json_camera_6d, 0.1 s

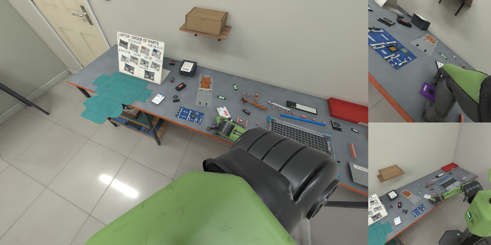R 208 34 807, 0 49 87, 20 -85 48, 27, tips 15 18 106, 16 76 107, 6 44 75, -10 40 66. Base. Camera 705, 0 -52 -86
{"arm": {"position": [0.208, 0.034, 0.807], "rotation": [-0.980, -0.169, 0.101, 0.197, -0.853, 0.484], "gripper": 0.027, "thumb": [0.015, 0.018, 0.106], "index": [0.016, 0.076, 0.107], "middle": [0.006, 0.044, 0.075], "ring": [-0.010, 0.040, 0.066]}, "base": [0.000, 0.000, 0.000]}

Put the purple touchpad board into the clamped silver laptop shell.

{"arm": {"position": [0.209, 0.034, 0.809], "rotation": [-0.980, -0.170, 0.102, 0.198, -0.853, 0.483], "gripper": 0.021, "thumb": [0.016, 0.022, 0.106], "index": [0.016, 0.071, 0.107], "middle": [0.006, 0.044, 0.075], "ring": [-0.010, 0.040, 0.065]}, "base": [0.000, 0.000, 0.000]}
